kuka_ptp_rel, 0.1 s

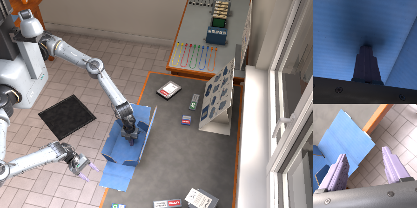R joints 83 71 -116 129 -35 -50 -9, 437 -306 837, 59 -5 -81, -59 -71 -38, 60. L joints 79 -10 -114 39 -63 9 50, 584 -28 765, 6 -5 -100, 100 -7 7, 0. Torso joints 383. Base. Camera 910 -1064 2310, -11 66 -74, 99 17 0

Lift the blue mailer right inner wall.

R: PTP_REL {A1 -1.46, A2 0.85, A3 -2.69, A4 -0.05, A5 10.18, A6 -1.69, A7 -10.67}
L: PTP_REL {A1 -0.01, A2 0.04, A3 0.05, A4 0.14, A5 0.00, A6 -0.08, A7 0.08}
